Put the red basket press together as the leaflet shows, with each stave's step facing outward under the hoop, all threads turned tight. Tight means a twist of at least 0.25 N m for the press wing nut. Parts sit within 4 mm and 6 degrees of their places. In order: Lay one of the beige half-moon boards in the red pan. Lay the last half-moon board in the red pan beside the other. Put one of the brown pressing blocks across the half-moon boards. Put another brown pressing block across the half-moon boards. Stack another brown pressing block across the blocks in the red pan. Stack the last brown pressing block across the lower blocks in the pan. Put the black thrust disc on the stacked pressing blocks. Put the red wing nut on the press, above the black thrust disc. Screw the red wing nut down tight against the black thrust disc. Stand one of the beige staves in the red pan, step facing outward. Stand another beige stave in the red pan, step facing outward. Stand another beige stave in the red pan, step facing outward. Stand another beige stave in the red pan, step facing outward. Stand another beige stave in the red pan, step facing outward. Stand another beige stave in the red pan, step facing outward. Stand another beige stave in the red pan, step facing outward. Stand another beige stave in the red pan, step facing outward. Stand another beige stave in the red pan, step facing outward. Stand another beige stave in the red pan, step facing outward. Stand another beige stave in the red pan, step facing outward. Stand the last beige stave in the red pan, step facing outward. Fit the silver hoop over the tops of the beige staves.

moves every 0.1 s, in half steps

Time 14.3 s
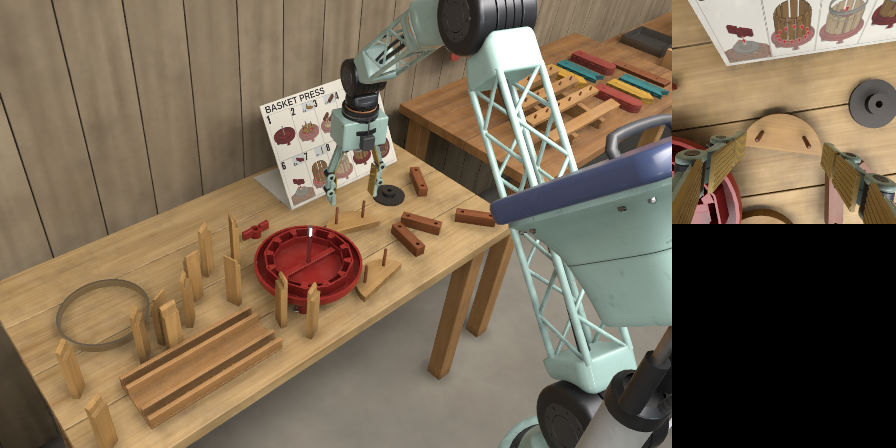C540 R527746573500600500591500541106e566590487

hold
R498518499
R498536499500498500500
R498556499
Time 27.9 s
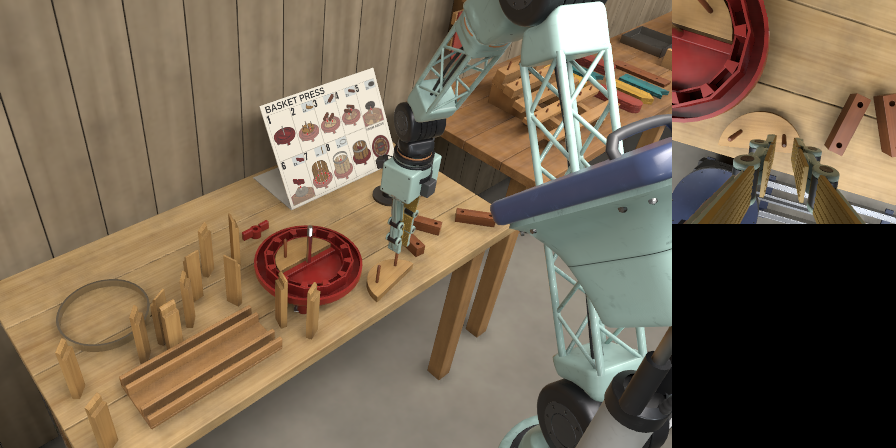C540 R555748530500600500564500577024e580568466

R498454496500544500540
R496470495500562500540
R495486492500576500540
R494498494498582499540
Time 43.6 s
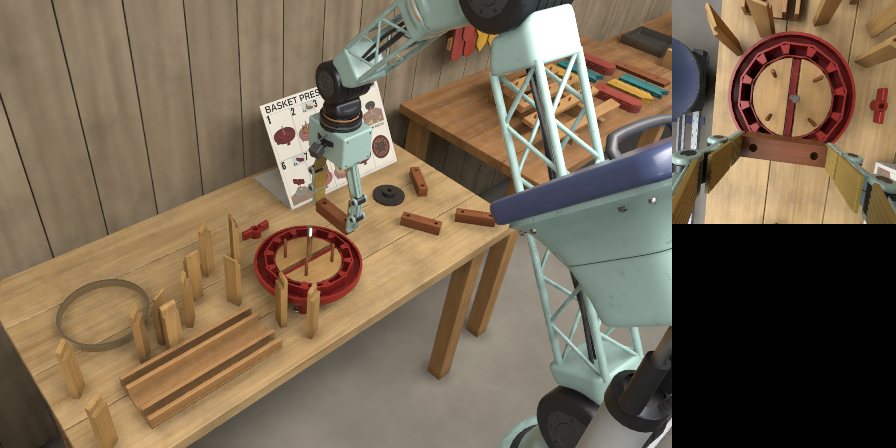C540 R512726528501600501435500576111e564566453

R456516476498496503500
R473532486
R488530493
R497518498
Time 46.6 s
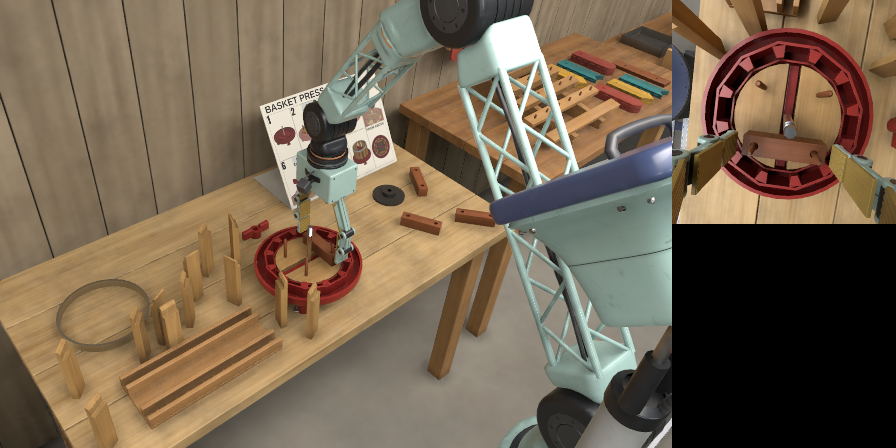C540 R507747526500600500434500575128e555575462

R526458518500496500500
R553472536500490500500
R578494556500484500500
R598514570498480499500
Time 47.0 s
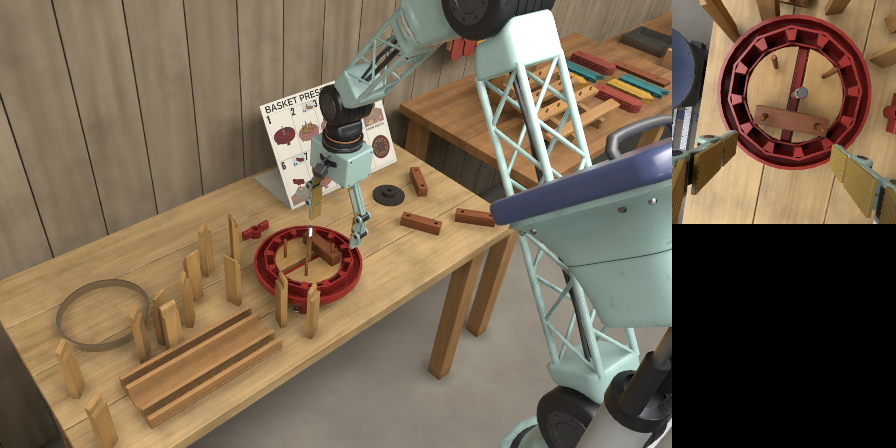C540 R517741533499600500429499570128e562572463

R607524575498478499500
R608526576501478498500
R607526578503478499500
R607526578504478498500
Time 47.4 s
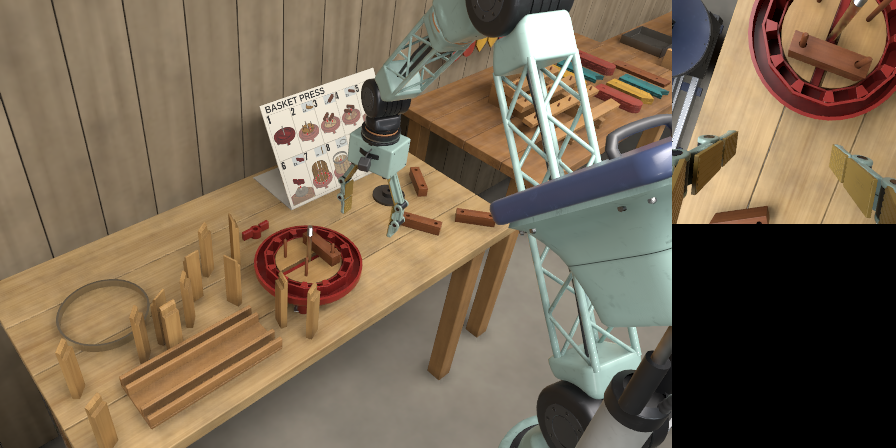C540 R539746548498600499419499558128e573576474

R608528576502478497500
R608528576502480497500
R608526576504480498500
R601528572504480498500
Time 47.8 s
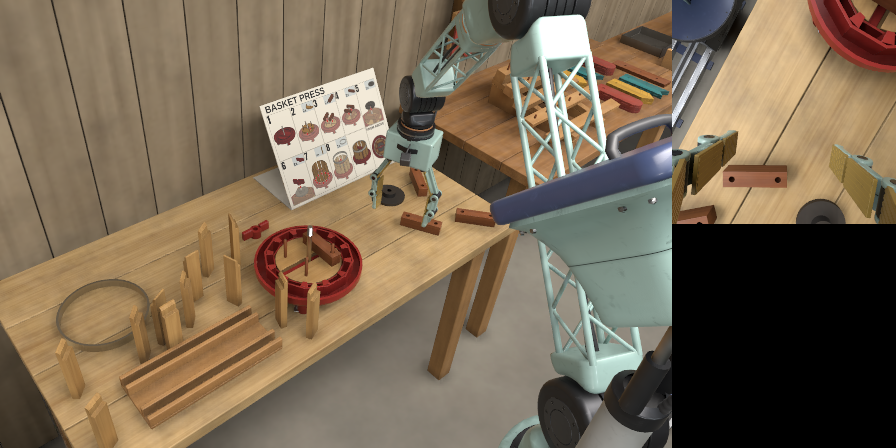C540 R562751564498600498411499545128e585582486

R588530564504482498500
R565532548505486496500
R539530528
R516522512
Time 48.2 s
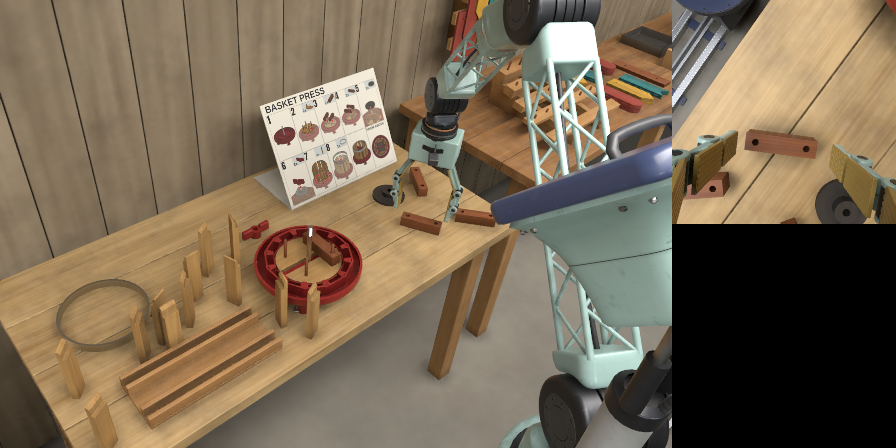C540 R576758574498600499406499535128e593588494

R504512505502500497500
hold
hold
hold
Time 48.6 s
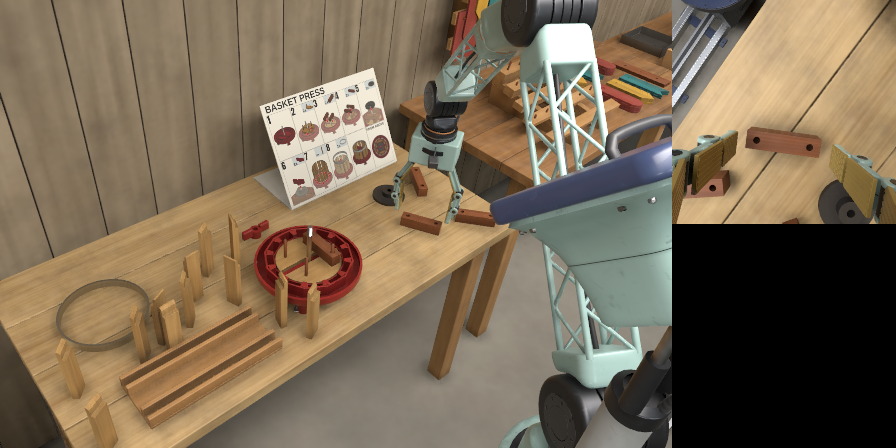C540 R576759575500600499406500535128e592589495

R501518498
R501534498
R501542498
R499532497
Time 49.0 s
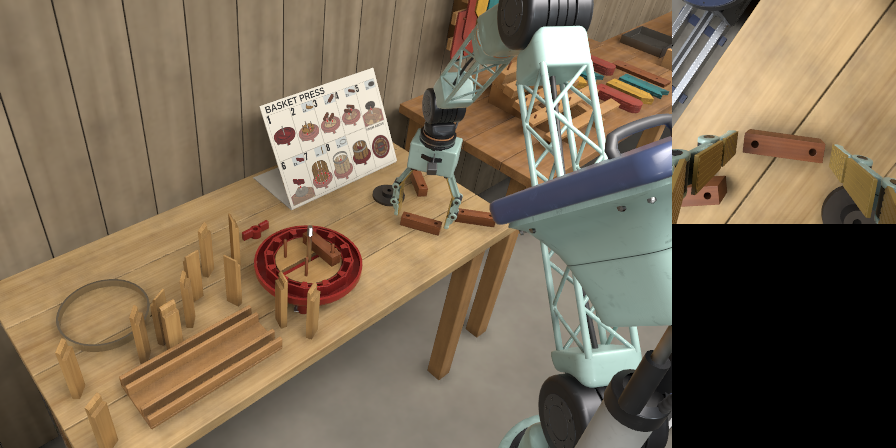C540 R577765574500600499406500535128e592592498

R498518499
hold
hold
R500500500500500500460
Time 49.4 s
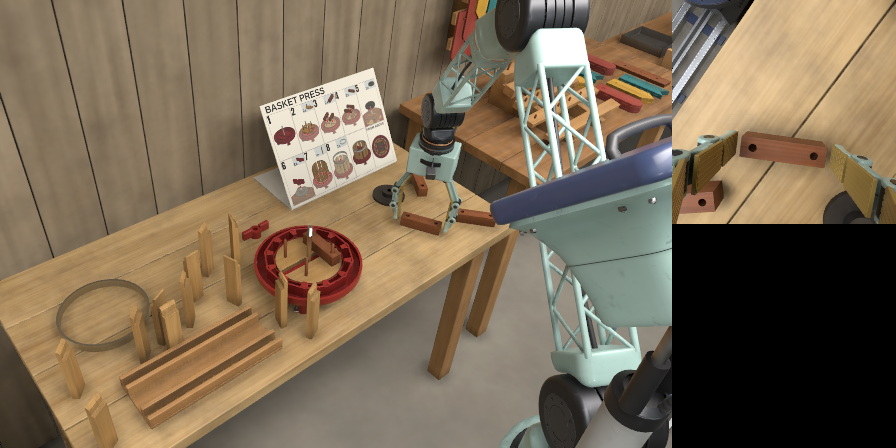C540 R576767574500600500406500535128e591593499

R500500500500500500460
R500500500500500500460
R500500500500500500460
R500500500500500500490
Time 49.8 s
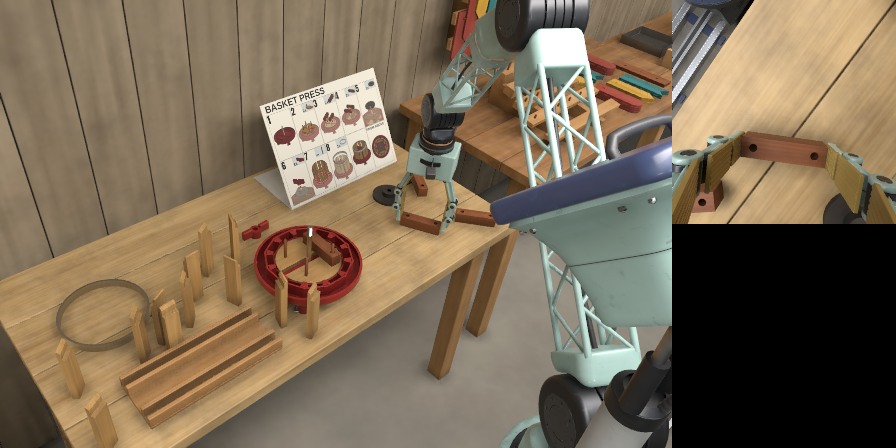C540 R576767574500600500406500535111e591593499

R500500500500500500490
R500500500500500500490
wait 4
R501482498
R496460495
R480442483500504500500
R459438471500506500500
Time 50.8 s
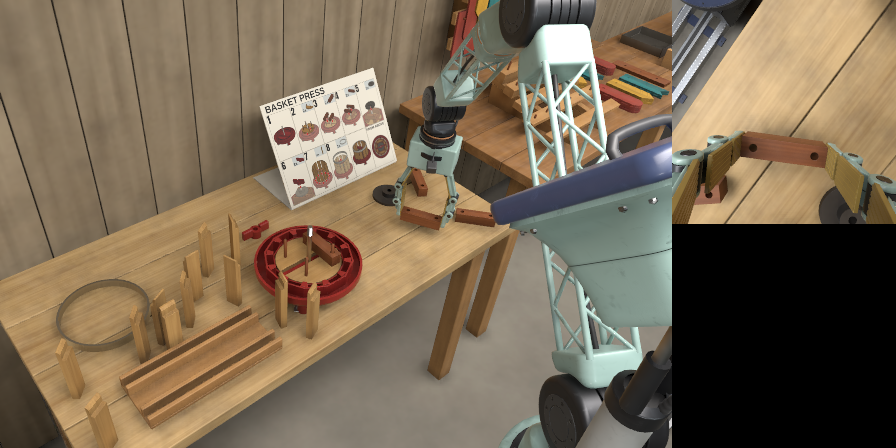C540 R575760573500600500407500536111e591589494

R434438451500510500500
R414440437498514499500
R404444431497516501500
R404446431497516501500
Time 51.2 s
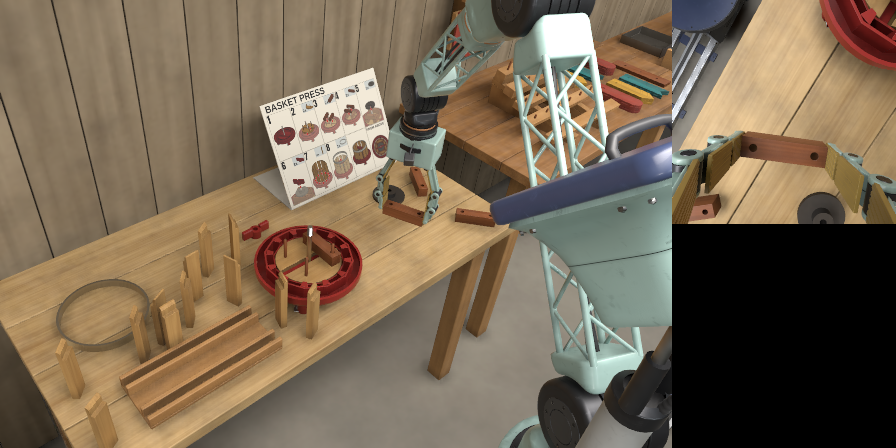C540 R559748561501600501411500545111e583579481

R405444429496516502500
R405446429496516502500
R405444429496514502500
R405446429496514502500
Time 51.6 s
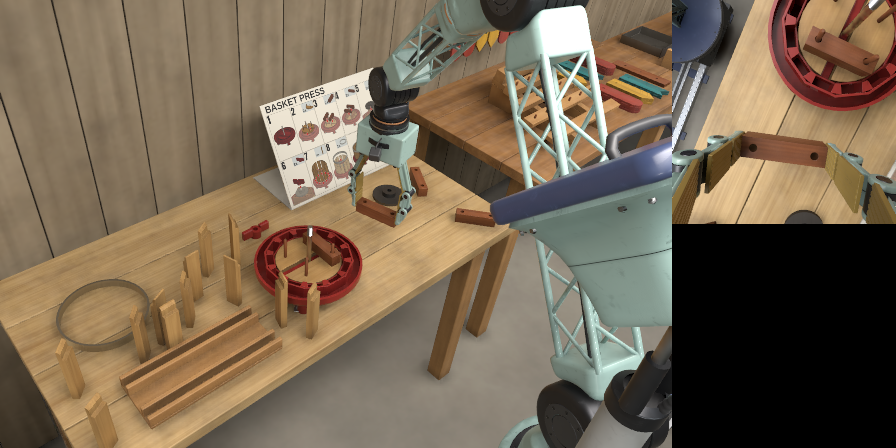C540 R539736547501600502416500555111e575571467

R404444431496516502500
R404446431496516502500
R402444430496516502500
R402448430496516502500
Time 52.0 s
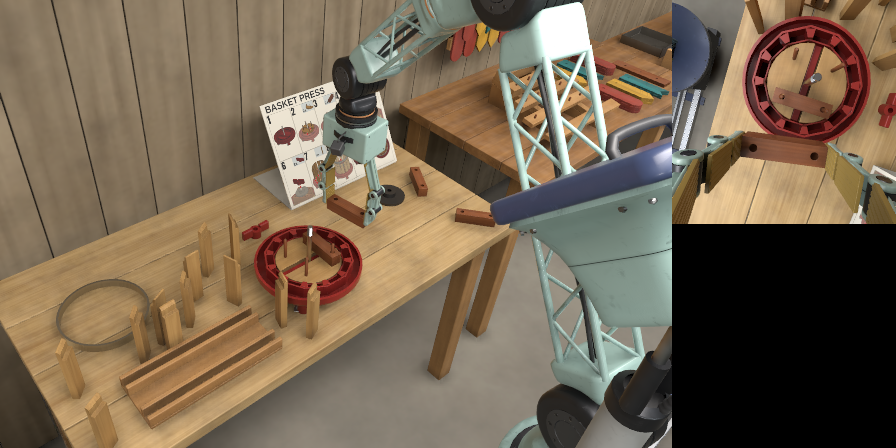C540 R520725532501600501423500564111e568565454

R401456427496516502500
R403468428496516502500
R412492436498514503500
R426516449498510503500
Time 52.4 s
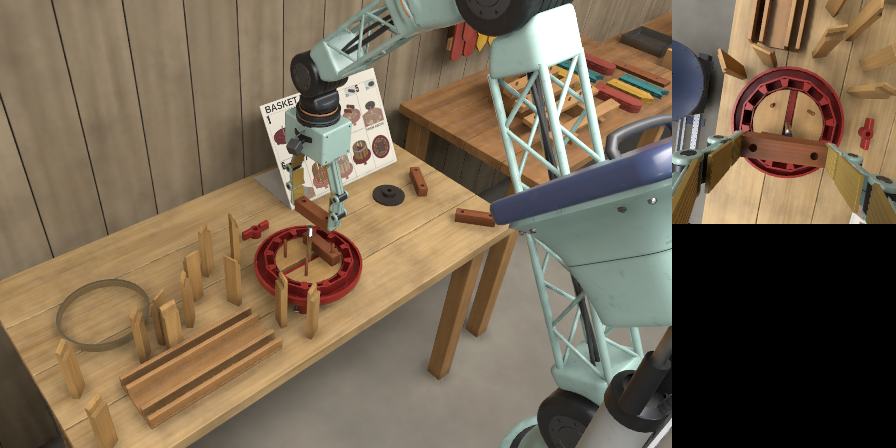C540 R500718518501600501431500573111e560563444

R449546465498508503500
R468564479
R485560491498502503500
R494542499
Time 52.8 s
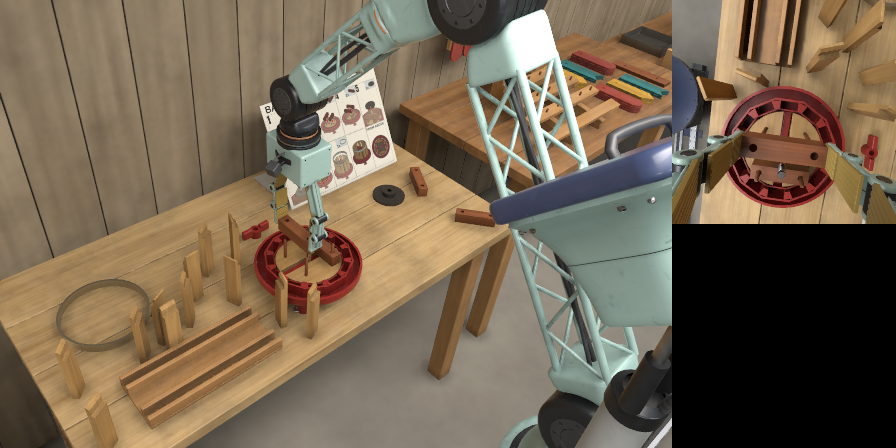C540 R492729512501600500434500575111e553567446

R500520500
R500508500499500502500
hold
hold
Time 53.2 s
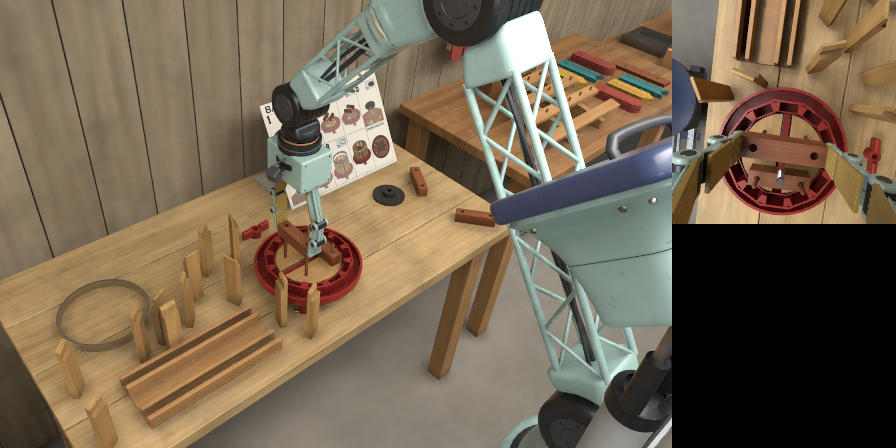C540 R492731512500600500434500575111e552568448

R499510502
R498520503
R496524502
R497522501
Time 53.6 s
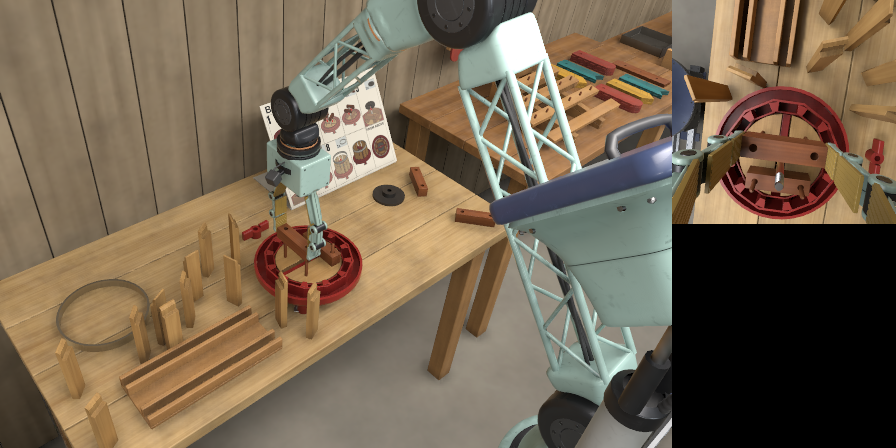C540 R492734513500600500434500575111e551570449

R500530500
R500542500
R500550500
R500552500
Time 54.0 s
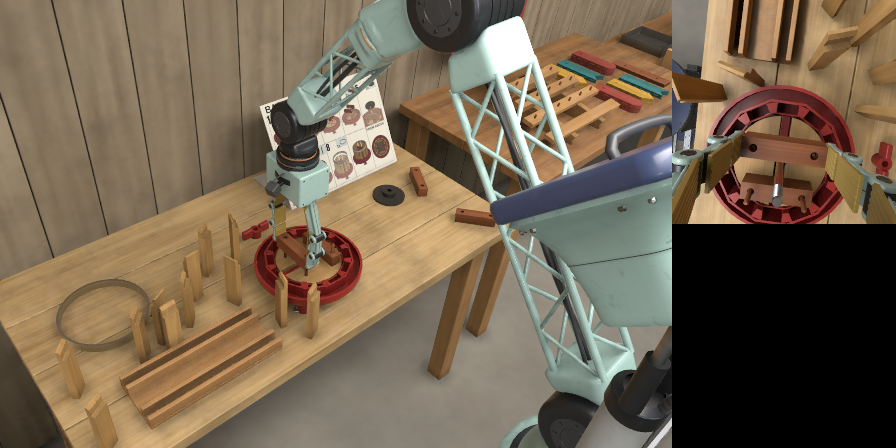C540 R492742513500600500434500575111e548573453

R500544500
R500530500
R501512498
hold
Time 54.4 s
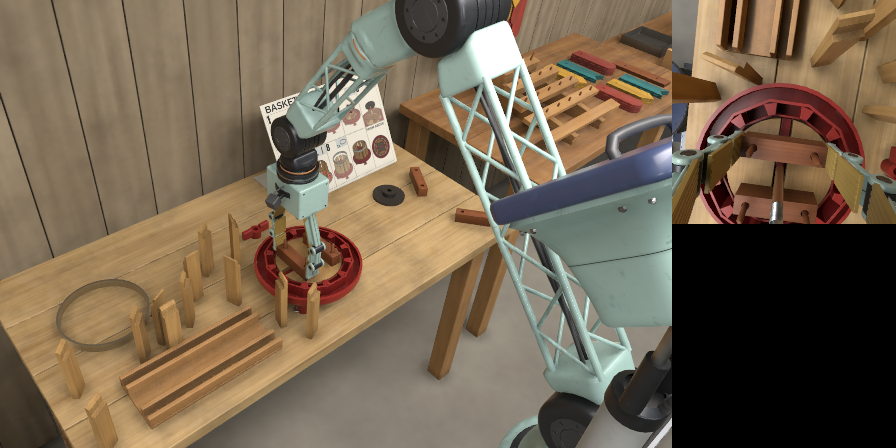C540 R492749513500600500434500575111e545576456

R500500500
hold
R500500500500502500517
hold
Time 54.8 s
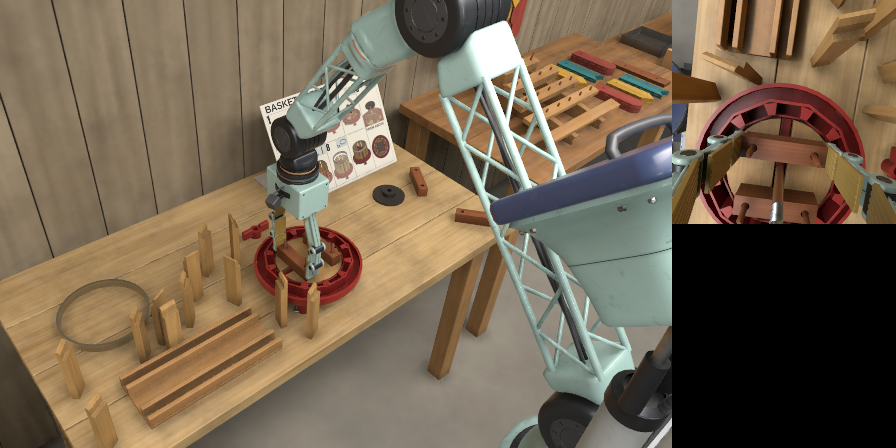C540 R492749513500600500434500575111e545576456

R500500500500500500500
hold
R500498500
R502480501
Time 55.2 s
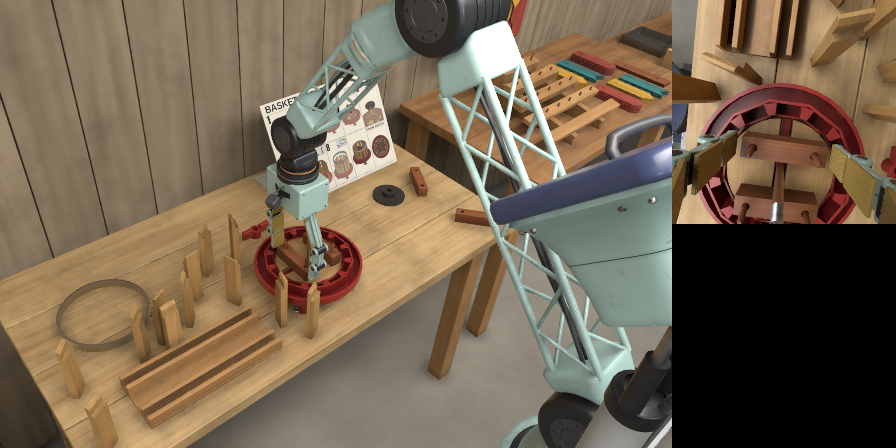C540 R492749513500600500434500576128e545576456

R504460505
R515442521500504500500
R529438541500506500500
R553448567500510500500
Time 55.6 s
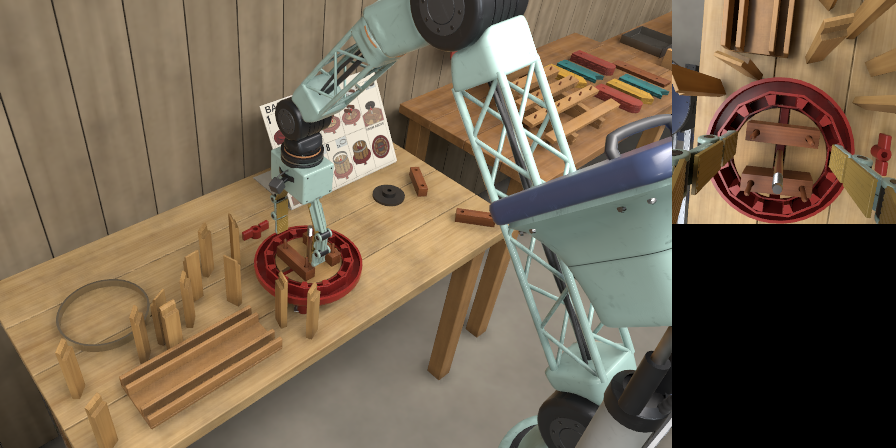C540 R495739517500600500436500577128e551572453

R572462590500514500500
R582484605498516499500
R583500607500516500500
R584516606501516498500
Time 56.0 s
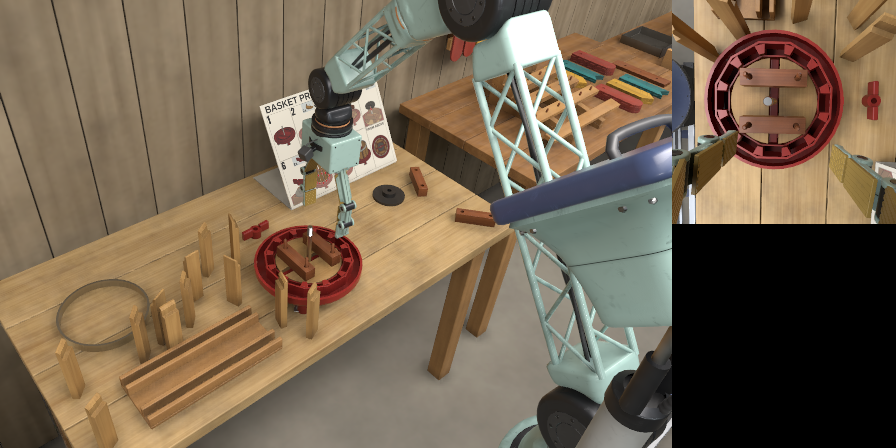C540 R510734536499600499444500583128e561573462

R585522604502514497500
R582528605502514497500
R582528605504516498500
R584528606505516499500
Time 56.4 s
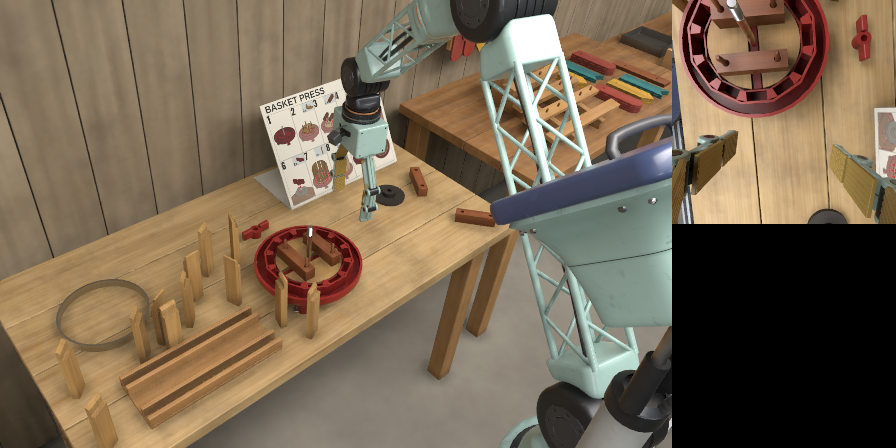C540 R527739558499600498454501589128e568580477

R584530606504516498500
R584528606504516498500
R583528607504516498500
R582528605505516499500
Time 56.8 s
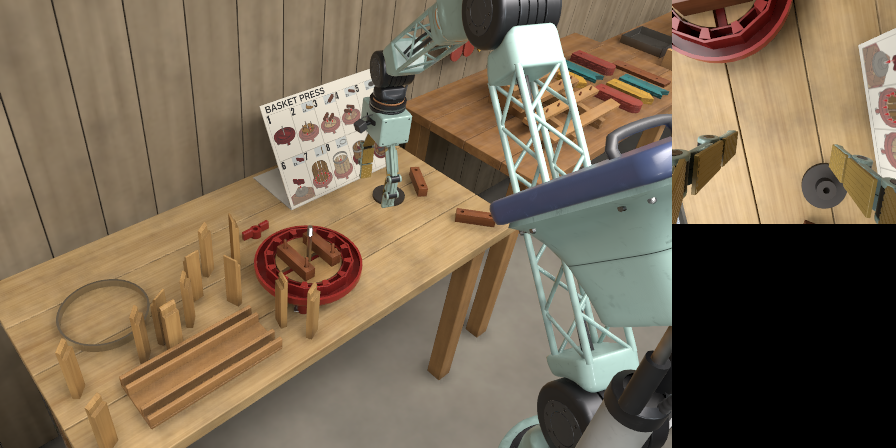C540 R545744579499600498464502593128e576590491

R581530606505516499500
R584530606504516498500
R584530606504514498500
R582528605505514499500
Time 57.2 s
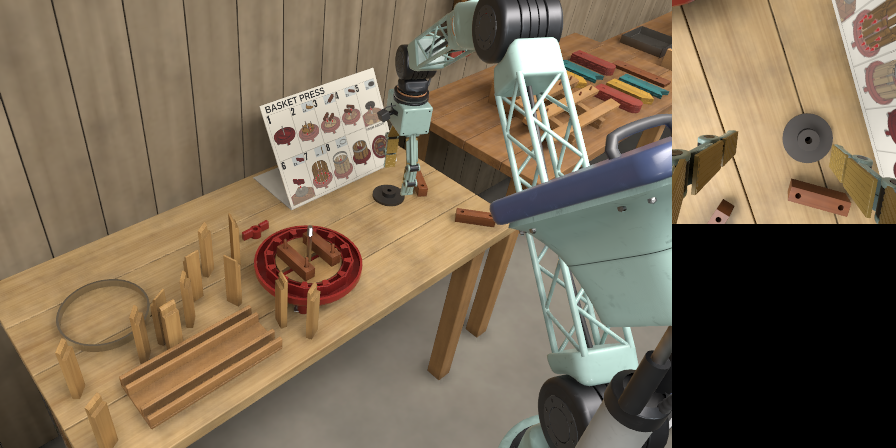C540 R562749601499600497475502597128e585602505

R580528604505516499500
R574532595505514499500
R561536581504512498500
R541532552
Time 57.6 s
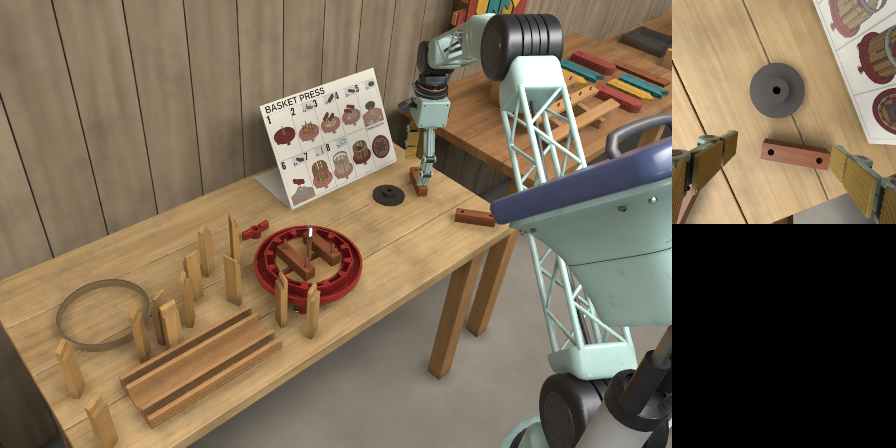C540 R575754618499600498483502599128e594618518

R520530528505504499500
R507518511
hold
hold
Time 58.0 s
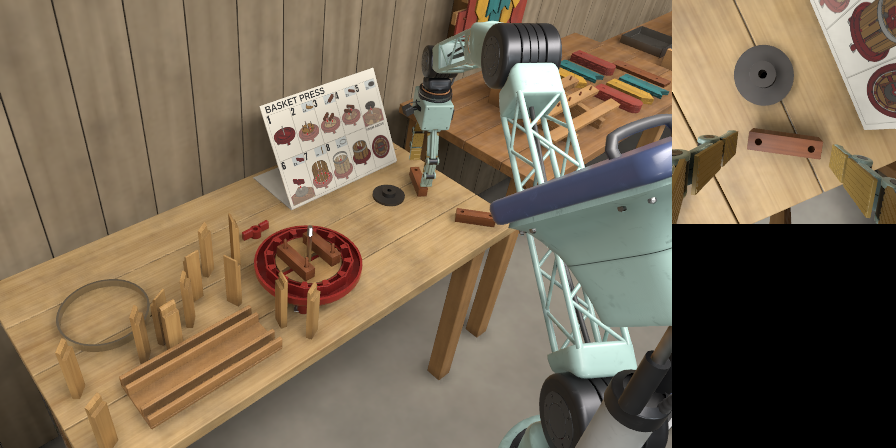C540 R580759624499600499486501599128e595621520

hold
R499518502
R499536502
R499544502
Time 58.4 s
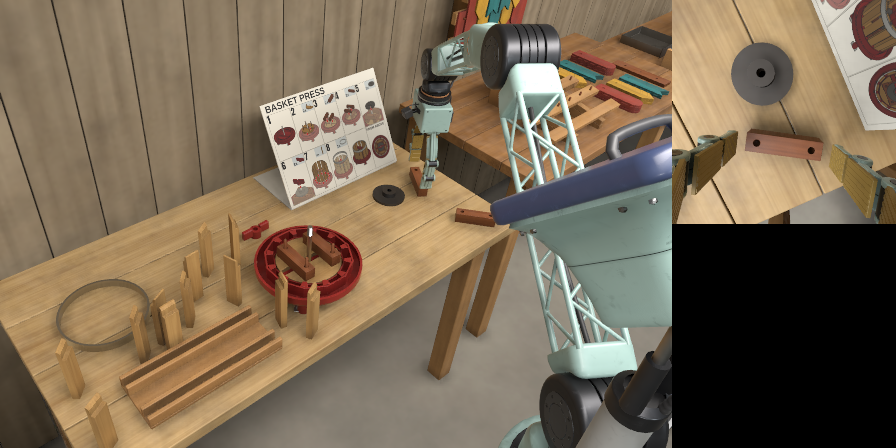C540 R580761624499600500486500599128e595623521

R500534500
R500518500
hold
hold
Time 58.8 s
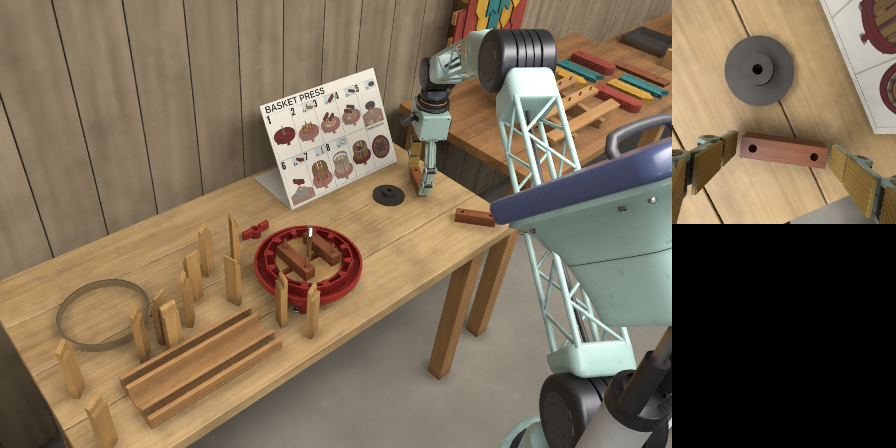C540 R580767624499600500486500599128e594625522

R500498500500500500460
R500500500500500500460
R500500500500500500460
hold
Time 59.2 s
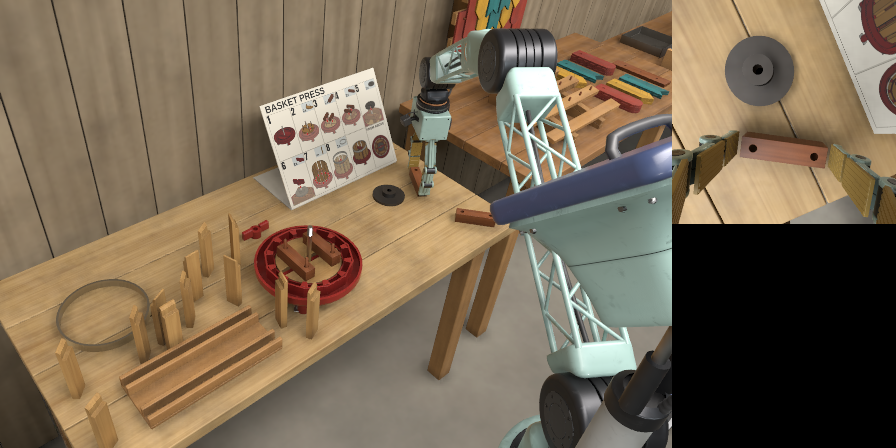C540 R580767624499600500486500599119e594625522

R500500500500500500460
R500500500500500500490
R500500500500500500490
R500500500500500500490
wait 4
R498482499
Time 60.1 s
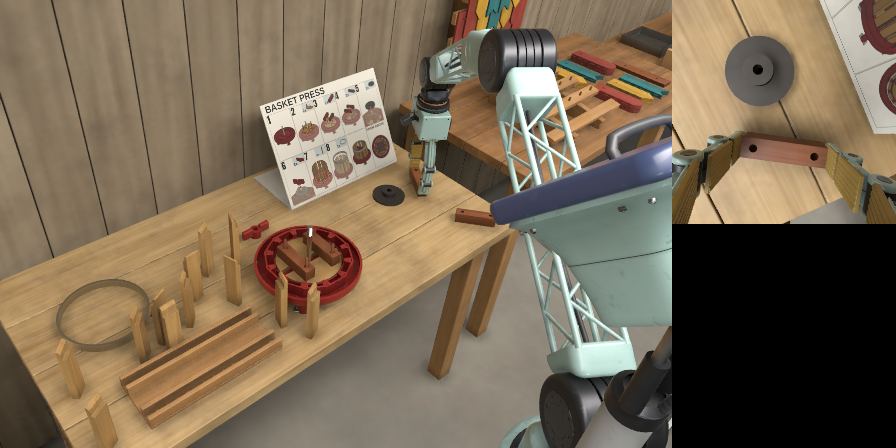C540 R580767624499600500486500599111e594625522

R496462495500502500500
R483446481500506500500
R467448462498510499500
R444452438498518499500
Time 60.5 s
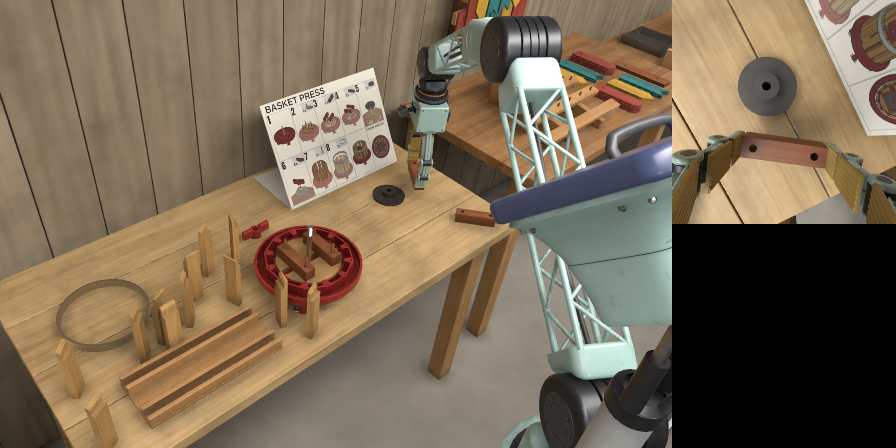C540 R575757619499600500492499600111e593617517

R425458418498524499500
R418464407498526499500
R416464403496526500500
R416464403496528500500
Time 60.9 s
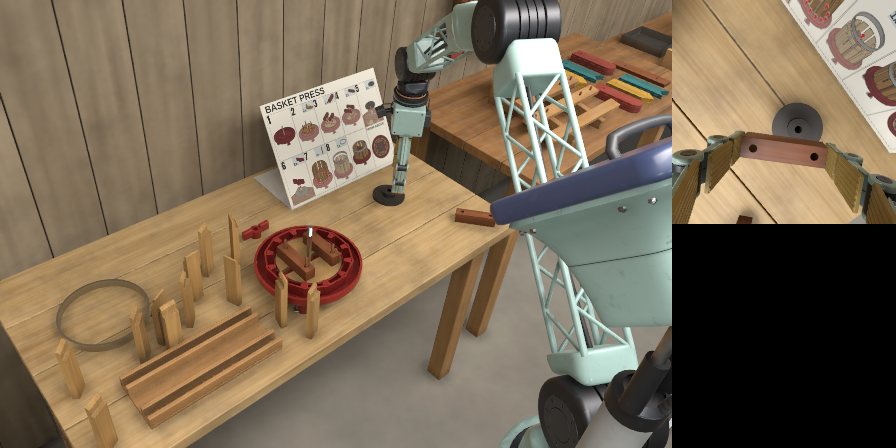C540 R558749600500600502511498599111e584601504

R415464405495528501500
R416464406495528501500
R415464408495526501500
R415464405495526501500
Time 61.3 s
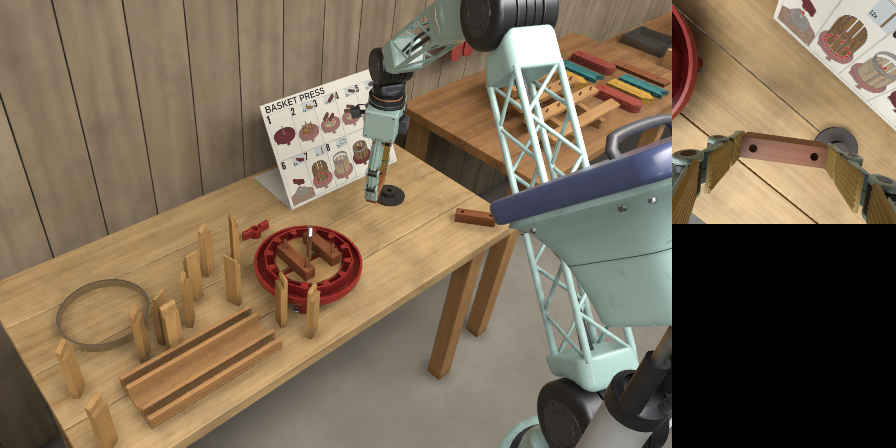C540 R541742580500600501530499595111e575590491

R415464405496528502500
R415464405497528501500
R415466405497526501500
R415466405495526501500
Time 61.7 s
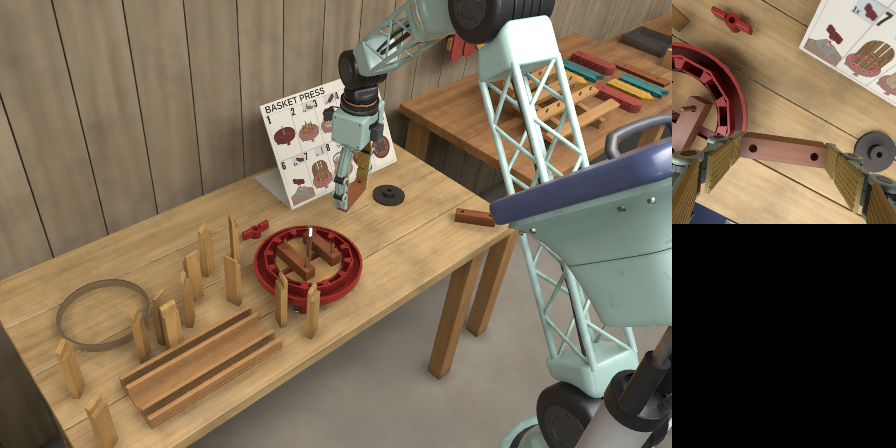C540 R523735560501600502549498587111e567580476

R415464408495528501500
R414468407495528501500
R415470405496528502500
R417476409496526502500
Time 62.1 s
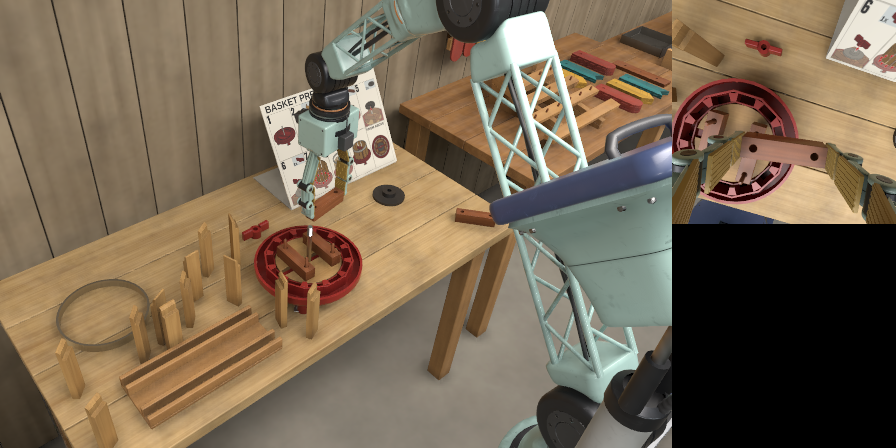C540 R506728541501600502566498575111e560574463

R423482414496524502500
R438498433496518502500
R454512452496514502500
R473524475496508502500
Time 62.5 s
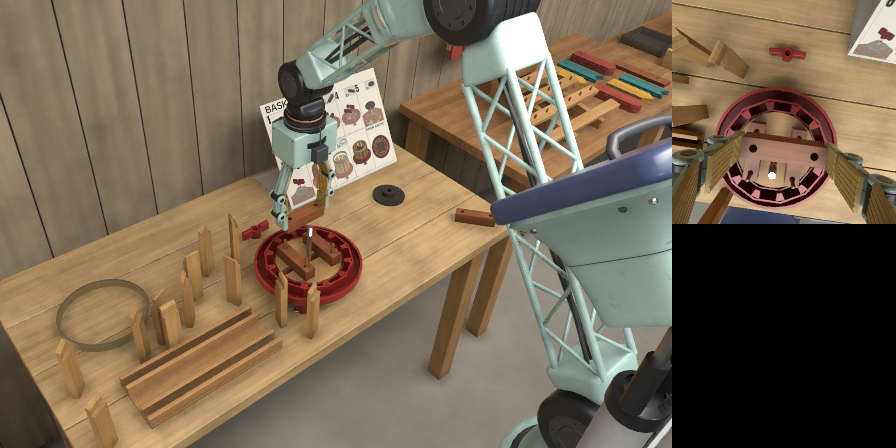C540 R494728528500600501575499567111e554571455

R487528487
R495518497499502502500
hold
hold
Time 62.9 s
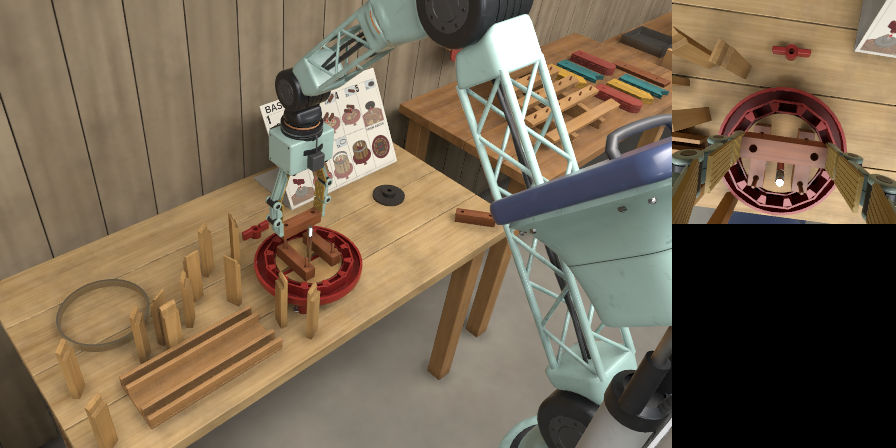C540 R493731527500600500576500566111e552573456

R502500501
hold
hold
R498510499
R498520499
